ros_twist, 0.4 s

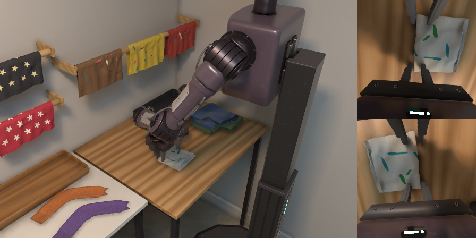R 405 -52 818, -2 14 -99, 100 -7 -3, 26. L 414 62 816, -5 -14 -99, -100 6 4, 24. Base. Camera -287 1061 1822, 44 -72 -54, -84 -53 3

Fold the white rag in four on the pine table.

right_twist: {linear: {x: 0.000, y: 0.001, z: -0.005}, angular: {x: 0.00, y: 0.00, z: 0.00}}
right_gripper: {position: 0.026}
left_twist: {linear: {x: 0.000, y: 0.000, z: 0.004}, angular: {x: 0.00, y: 0.00, z: 0.00}}
left_gripper: {position: 0.023}
cmd_vel: {linear: {x: 0.000, y: 0.000}, angular: {z: 0.000}}
